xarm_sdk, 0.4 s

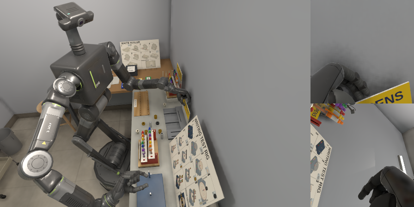R 457 -430 235, 96 21 16, -26 87 42, 9, tips 15 30 124, 16 64 125, 6 44 74, -10 41 66, -21 39 60. L 564 192 140, 43 -31 -85, -89 -31 -34, 12, tips 15 -33 124, 24 -61 125, 6 -59 125, -10 -40 66, -21 -39 60. Base. Camera 599 -689 928, -21 71 -67, 97 25 -4
right.set_servo_cartesian([456.8, -430.2, 234.7, 68.8, 63.3, 82.9])
right.set_gripper_position(83)
right.move_thumb(15.2, 29.7, 124.4)
right.move_index(15.6, 64.4, 125.3)
right.move_middle(6.3, 43.8, 73.8)
right.move_ring(-9.8, 40.5, 65.7)
right.move_little(-21.0, 38.7, 59.8)
left.set_servo_cartesian([563.8, 191.6, 139.7, -158.1, -24.3, -79.8])
left.set_gripper_position(103)
left.move_thumb(15.0, -33.3, 124.2)
left.move_index(23.7, -60.5, 125.5)
left.move_middle(6.3, -59.3, 125.1)
left.move_ring(-9.8, -40.3, 65.8)
left.move_little(-21.4, -39.2, 59.5)
base.move(0.0, 0.0, 0.0)

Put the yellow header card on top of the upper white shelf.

right.set_servo_cartesian([457.0, -430.4, 234.9, 68.8, 63.3, 82.9])
right.set_gripper_position(85)
right.move_thumb(14.9, 29.7, 124.5)
right.move_index(15.1, 64.6, 125.2)
right.move_middle(6.1, 43.9, 73.5)
right.move_ring(-9.8, 40.6, 65.5)
right.move_little(-20.7, 38.6, 59.9)
left.set_servo_cartesian([566.6, 190.8, 130.8, -158.4, -24.4, -79.8])
left.set_gripper_position(117)
left.move_thumb(15.4, -33.1, 125.0)
left.move_index(23.4, -60.5, 125.7)
left.move_middle(6.3, -62.4, 125.7)
left.move_ring(-9.8, -40.3, 65.9)
left.move_little(-21.4, -39.6, 59.7)
base.move(-0.1, -0.1, 0.0)
